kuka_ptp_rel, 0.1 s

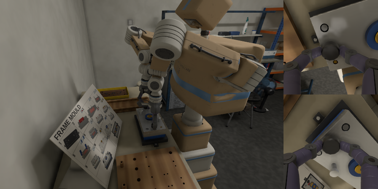R joints 107 4 -112 121 -65 3 73, 275 -97 102, 0 0 -100, -66 75 0, 24, tips 0 -20 145, 0 21 146. L joints 117 -3 -124 120 -48 7 -76, 276 87 101, 0 0 -100, -24 -97 0, 24, tips 0 20 145, 0 -20 146. Torso joints 510. Base. Camera 469 675 605, -19 -86 -47, -98 21 0

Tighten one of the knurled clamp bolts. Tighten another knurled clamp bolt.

R: PTP_REL {A1 -0.81, A2 0.23, A3 0.86, A4 -0.07, A5 -1.16, A6 -0.30, A7 12.64}
R: GRIP(9.1)
L: PTP_REL {A1 0.96, A2 -0.89, A3 -1.27, A4 0.02, A5 1.74, A6 0.23, A7 -12.04}
L: GRIP(9.2)
